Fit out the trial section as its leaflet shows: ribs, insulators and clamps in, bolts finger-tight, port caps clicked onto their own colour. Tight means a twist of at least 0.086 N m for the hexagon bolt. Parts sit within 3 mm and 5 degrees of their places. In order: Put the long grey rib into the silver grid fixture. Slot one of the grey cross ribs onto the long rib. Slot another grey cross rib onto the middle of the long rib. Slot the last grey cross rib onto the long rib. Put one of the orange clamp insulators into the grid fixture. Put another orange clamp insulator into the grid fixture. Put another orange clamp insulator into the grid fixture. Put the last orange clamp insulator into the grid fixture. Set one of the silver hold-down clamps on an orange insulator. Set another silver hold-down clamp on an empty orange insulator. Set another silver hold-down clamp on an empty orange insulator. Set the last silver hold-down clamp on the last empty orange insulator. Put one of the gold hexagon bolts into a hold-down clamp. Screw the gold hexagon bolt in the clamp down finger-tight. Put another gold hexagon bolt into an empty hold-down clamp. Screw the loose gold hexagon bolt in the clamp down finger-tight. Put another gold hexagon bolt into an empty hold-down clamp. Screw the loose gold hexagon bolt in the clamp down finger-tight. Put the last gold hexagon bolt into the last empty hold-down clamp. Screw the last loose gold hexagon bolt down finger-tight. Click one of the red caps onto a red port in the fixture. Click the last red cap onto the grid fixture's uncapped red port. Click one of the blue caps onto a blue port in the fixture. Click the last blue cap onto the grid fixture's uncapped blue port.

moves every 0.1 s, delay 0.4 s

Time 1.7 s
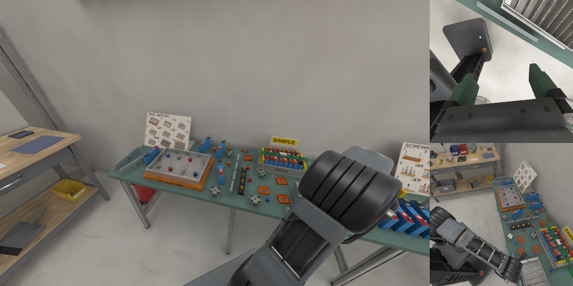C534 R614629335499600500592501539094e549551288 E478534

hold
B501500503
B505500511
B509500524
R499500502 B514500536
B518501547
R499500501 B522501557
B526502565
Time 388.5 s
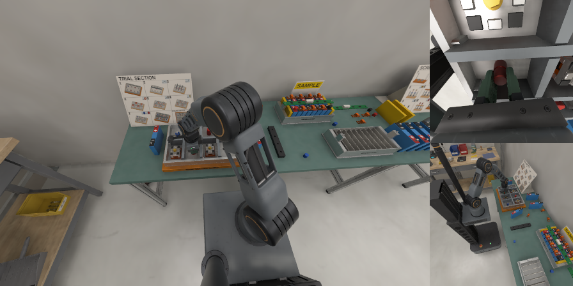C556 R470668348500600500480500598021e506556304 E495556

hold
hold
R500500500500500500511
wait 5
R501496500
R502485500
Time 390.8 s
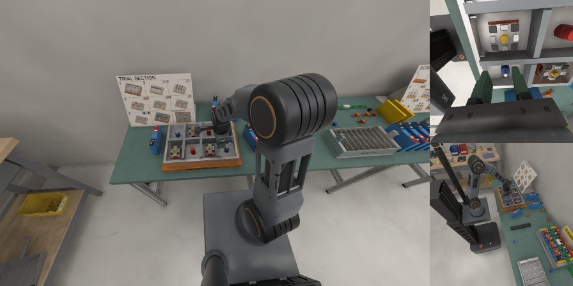C556 R506652349499600499480500598038e528543291 E495556

R556501500
R556501500
R556501500
R557500500
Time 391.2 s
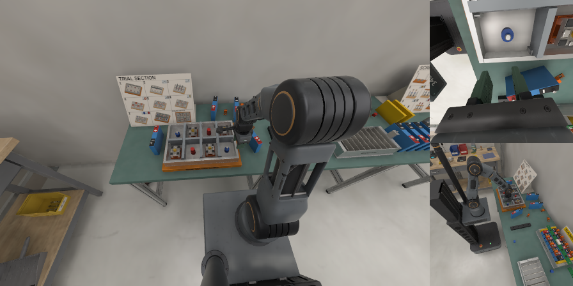C556 R530652349499600499480500598038e535542289 E495556

R557500501
R556500500
R557501500
R557501500
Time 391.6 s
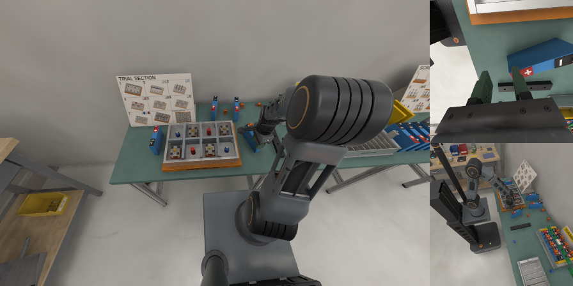C556 R553652349499600500480500598038e542542290 E495556

R556501500
R556502501
R557504501
R557508500
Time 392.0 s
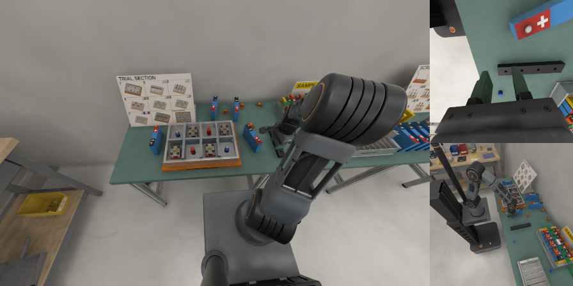C556 R576652349499600500480500598038e551545293 E495556

R555513500
R550520500
R542530501
R531535501
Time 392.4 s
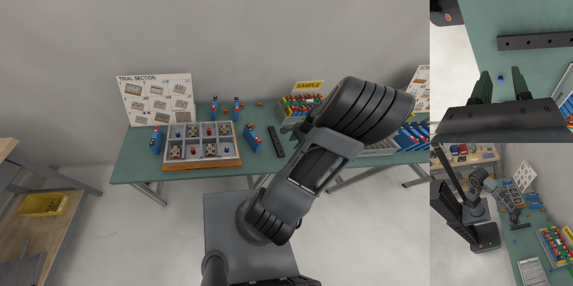C556 R600653350499600500480500598038e561549297 E495556

R517532500
R506523500
R501511500
hold
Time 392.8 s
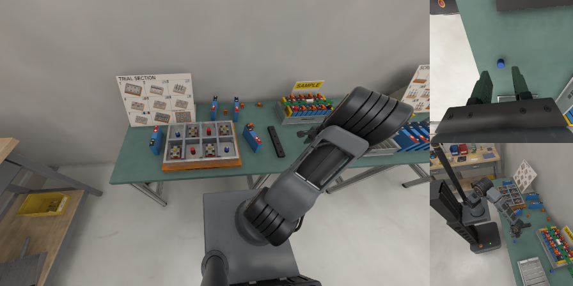C556 R620661350499600500479500598038e574558302 E495556

R500500500500500499500
hold
hold
R501508500
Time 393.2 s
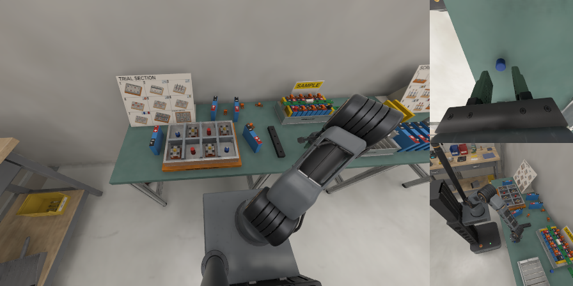C556 R625671350499600500479500598038e579564305 E495556

R502517500
R502523499
R500523499501499500500
R500520500
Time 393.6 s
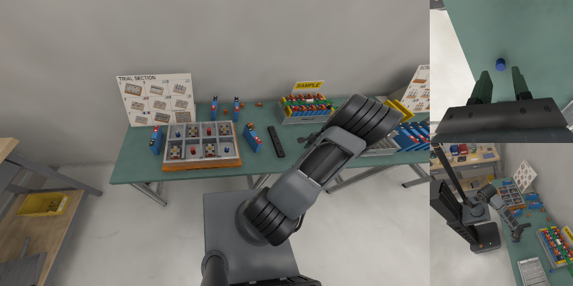C556 R625671350500600500479500598038e579564305 E495556

R500515500
R500508500
hold
hold
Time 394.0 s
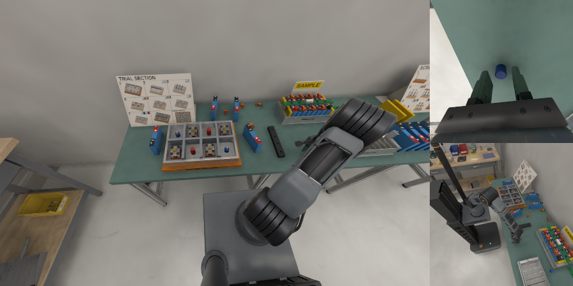C556 R625679349500600500479500598038e582569307 E495556

R500500500500500500462
hold
hold
hold
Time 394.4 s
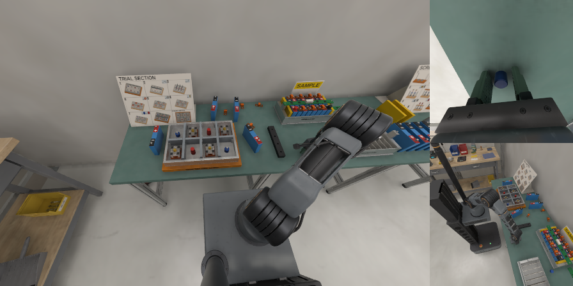C556 R625683349500600500479500598038e583571308 E495556

hold
hold
hold
hold
hold
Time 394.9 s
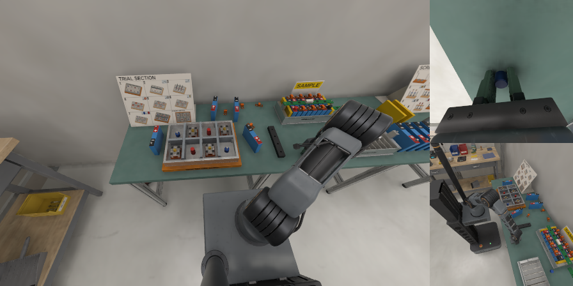C556 R625683349500600501479500598022e583571308 E495556

hold
R500489500
R500476501
R499460500
R495452500
R484451502
R471456505
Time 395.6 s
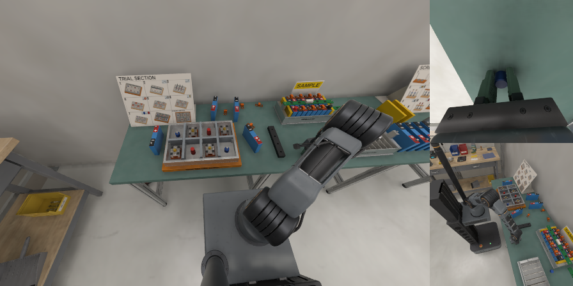C556 R625682349500600500479500598021e583570308 E495556

R457467507
R449478508
R444488509
R444494510
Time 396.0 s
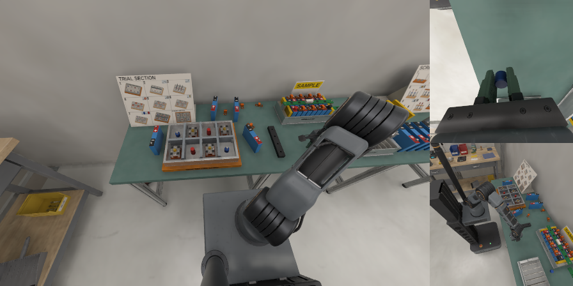C556 R622663350500600501479499598021e576560303 E495556

R443497510
R442499510
R441500510
R442501510
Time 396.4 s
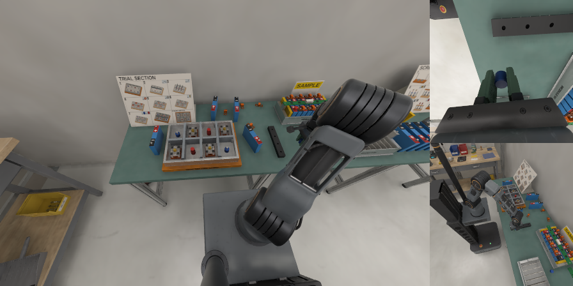C556 R602652353501600500479500598021e562550298 E495556

R442501509
R442501509
R442501510
R442501510
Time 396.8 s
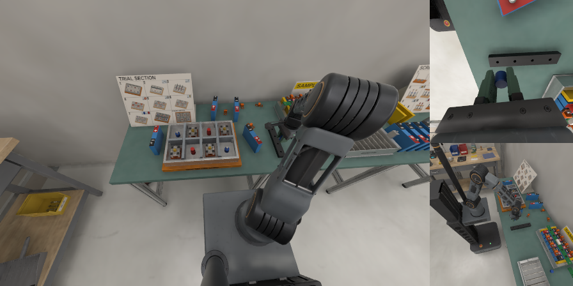C556 R578652356501600500479500598021e552547297 E495556

R442500510
R442500510
R442501510
R442501510
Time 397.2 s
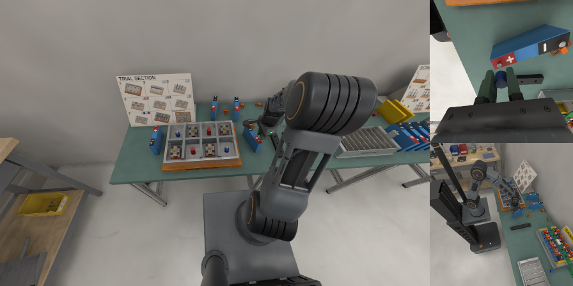C556 R554652360501600500479500598021e543545297 E495556

R442501510
R442500510
R442501510
R442501510500500501500
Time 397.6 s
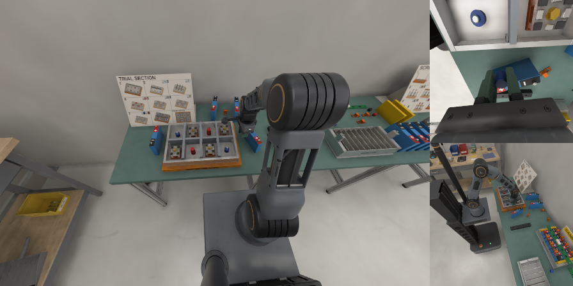C556 R530652364501600500479500598021e535546299 E495556

R441501510
R442500510
R441500510
R442501510
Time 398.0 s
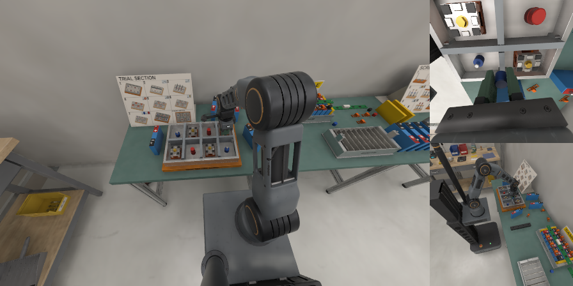C556 R506652367501600500479500598021e526549303 E495556

R442503510
R442504510
R443507509
R446510509
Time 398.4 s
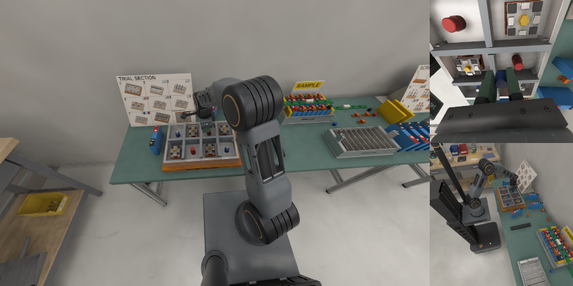C556 R482652371501600500479500598021e515555308 E495556

R456515508
R468518506
R481518504
R490516502
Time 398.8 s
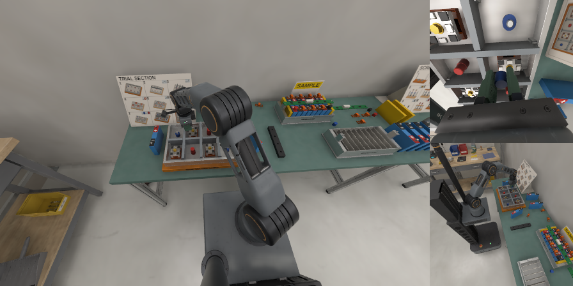C556 R458653374501600500479500598021e503565313 E495556

R496510501
hold
hold
hold
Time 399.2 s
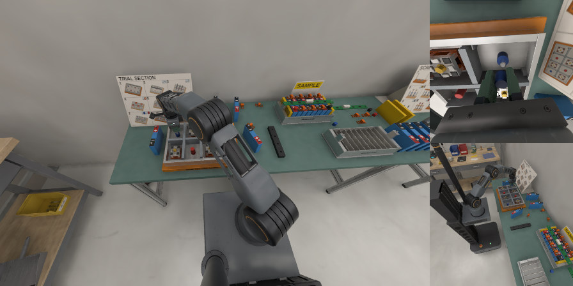C556 R443660376501600500479500598021e494577317 E495556

R501501501
R501502502500500501500
R500504502
R500505501
R500505500
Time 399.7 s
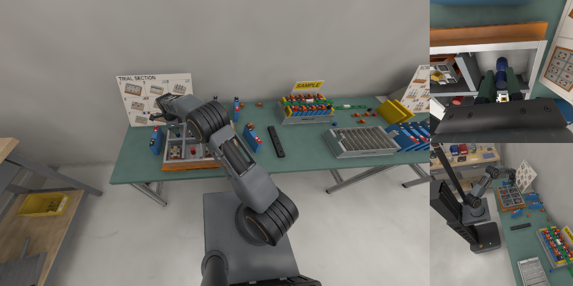C556 R442662377500600500479500598021e493579317 E495556

R500506500
R500506500
R500506500
R500506500
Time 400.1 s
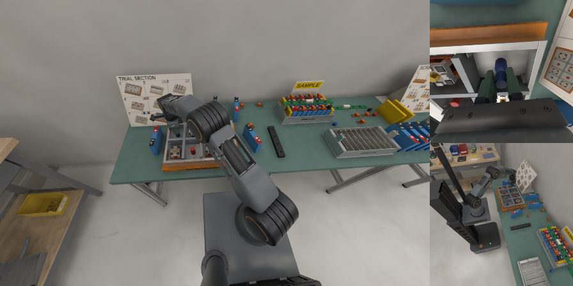C556 R442664377500600500479500598021e493579318 E495556

R500506500
R500506500
R500505500
R501505500
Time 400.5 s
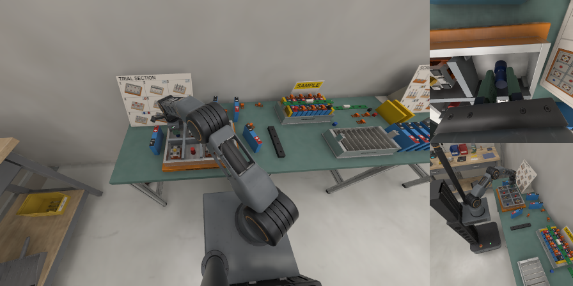C556 R442666377500600500479500598021e493581318 E495556

R501507500
R501508500
hold
R500500500
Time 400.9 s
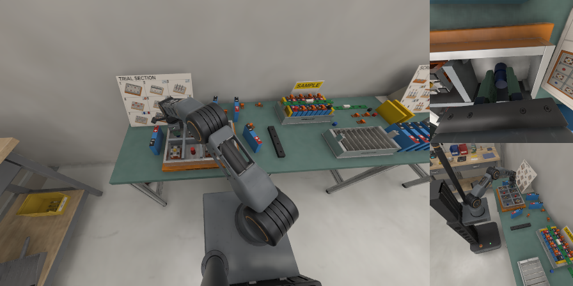C556 R442668377500600500479500598021e492582319 E495556

hold
hold
hold
hold
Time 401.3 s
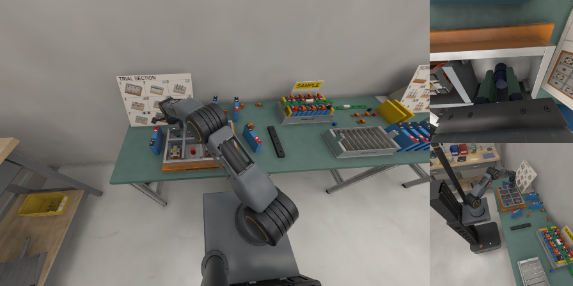C556 R442669378499600501479499598021e492582319 E495556

hold
R501499500
R501498500
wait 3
R500500500500500500500
hold
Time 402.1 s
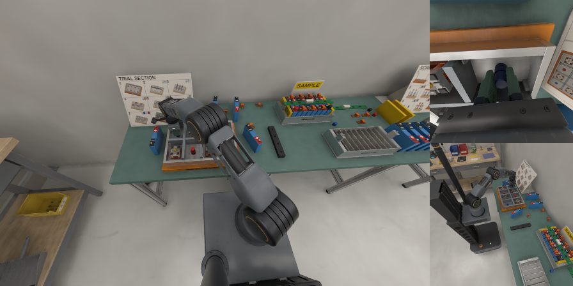C556 R442668377500600500479500598021e492582319 E495556

hold
hold
R501500500500500500511
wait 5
R500496500
R501486500500500501500
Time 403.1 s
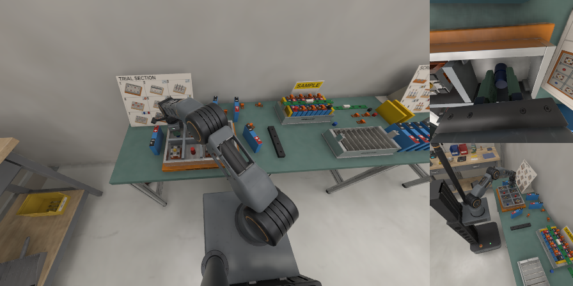C556 R442668377500600500478500598024e492582319 E495556

R507476497500501501500
R521471492500504500500
R534473488500507500500
R543480484500509500500
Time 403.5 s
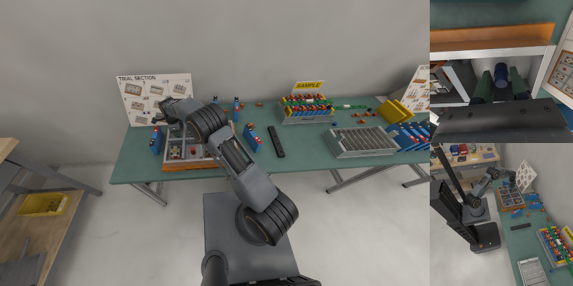C556 R443668377500600500478500598032e492581319 E495556

R548487482500509500500
R550493481499510500500
R552496481499510500500
R552499481499510499500
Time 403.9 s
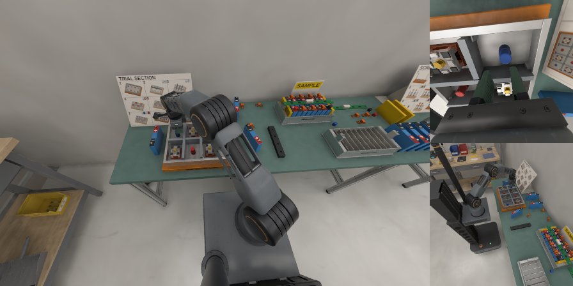C556 R450657374499600501484499599032e498570315 E495556

R552500481500510499500
R552501481500510499500
R552500481500510500500
R551500481499510500500
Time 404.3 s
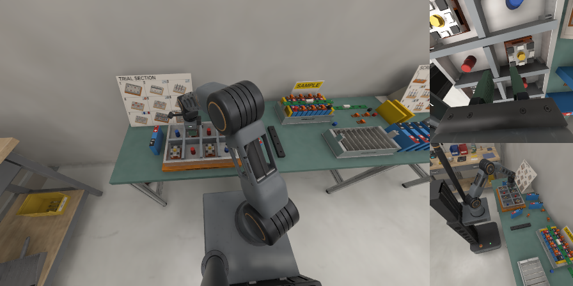C556 R471654367499600501498499600032e510557307 E495556

R551501481499511499500
R552502481500511499500
R551503482500510499500
R549504482500509499500
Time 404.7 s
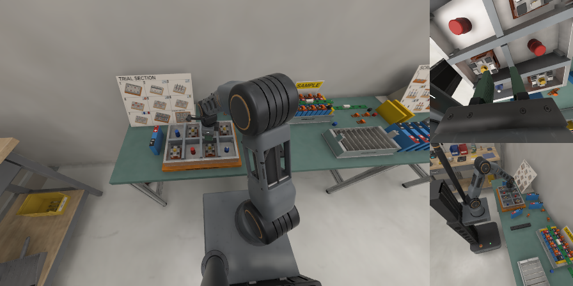C556 R492654359499600501512499599032e521549300 E495556

R542506485500508500500
R530509489500506500500
R519509494499504499500
R509506498
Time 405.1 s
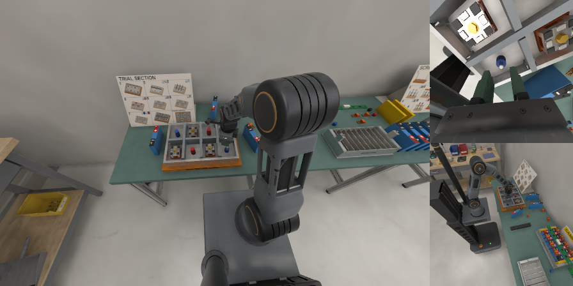C556 R514654352499600501527499596032e530544294 E495556

hold
hold
hold
B499500499
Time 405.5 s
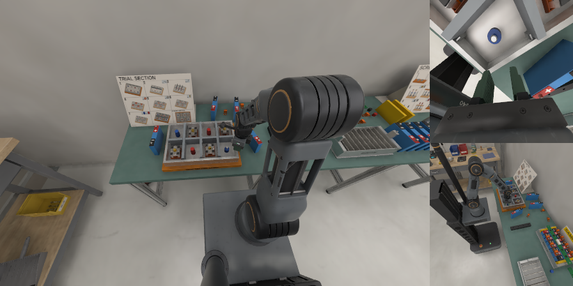C556 R527657347499600501536500593032e534543292 E495556

B493500494
B483500485
B473501474
B464501465
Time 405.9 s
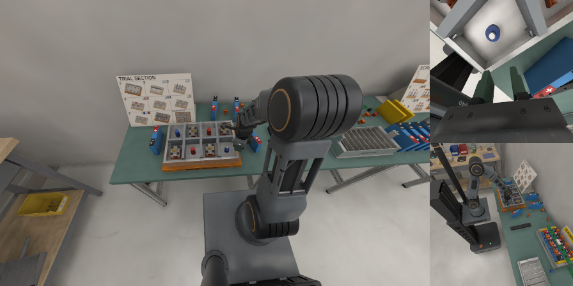C556 R528658347500600500536500593032e534543292 E495556

B456502458
R501499499 B448502452
B441503445
B436503442
